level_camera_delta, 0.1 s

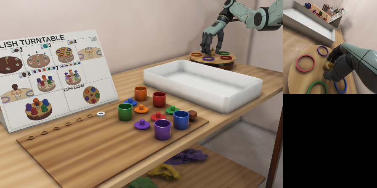R 390 357 1480, -1 100 -3, -89 -2 -45, 45, tips 19 25 149, 31 88 150, 8 88 150, -13 48 79. Base. Camera 1245, 0 38 92, 100 1 0

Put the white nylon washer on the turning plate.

R500484500500504499499t500500500i500499500m500500500r500500500 B500500500
